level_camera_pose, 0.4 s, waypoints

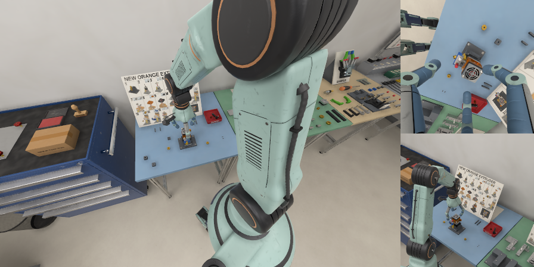R -73 518 400, 0 100 0, -26 0 97, 79, tips 0 -62 147, 35 20 148, -35 20 148. Base. Camera 678, 0 82 58, 100 0 0
R482630350500600500474500597079t500500500i500500500m500500500 B500500500

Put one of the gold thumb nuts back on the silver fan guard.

R482630350500600500474500597142t500480500i535521499m465521499
